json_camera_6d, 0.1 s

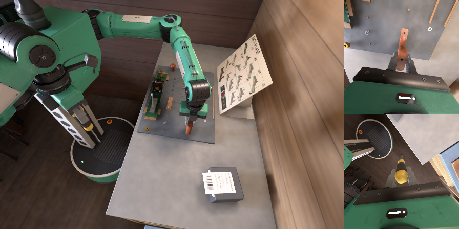R -264 3 457, -4 58 81, 78 53 -33, 28. L 85 36 743, -4 58 81, 99 14 -5, 23. Base. Camera 716, 4 -59 -81
{"right": {"position": [-0.264, 0.003, 0.457], "rotation": [0.620, -0.623, 0.476, 0.783, 0.526, -0.332], "gripper": 0.028}, "left": {"position": [0.085, 0.036, 0.743], "rotation": [0.147, -0.802, 0.579, 0.988, 0.142, -0.054], "gripper": 0.023}, "base": [0.000, 0.000, 0.000]}

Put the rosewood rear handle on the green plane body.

{"right": {"position": [-0.263, 0.003, 0.457], "rotation": [0.620, -0.623, 0.476, 0.783, 0.526, -0.332], "gripper": 0.000}, "left": {"position": [0.086, 0.033, 0.739], "rotation": [0.147, -0.802, 0.580, 0.988, 0.141, -0.055], "gripper": 0.000}, "base": [0.000, 0.000, 0.000]}
